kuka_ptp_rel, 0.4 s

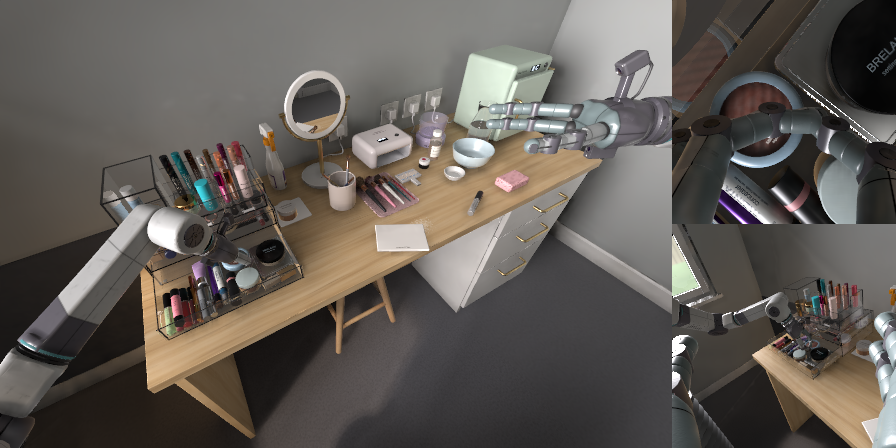R joints 61 26 -14 91 121 -87 57, 615 -93 417, -17 98 -7, 97 15 -21, 126, tips 0 -75 146, 12 74 147, -12 74 147. L joints 7 49 8 106 -132 77 -92, 557 431 34, 44 -1 -90, -13 -99 -5, 29, tips 0 23 147, 12 14 124, -12 -61 146. Torso joints 199. Camera 182 27 621, 67 24 -70, 29 -96 -5

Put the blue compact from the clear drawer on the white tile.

L: PTP_REL {A1 -0.14, A2 1.51, A3 1.11, A4 4.10, A5 1.18, A6 3.18, A7 2.91}
L: GRIP(14.3)
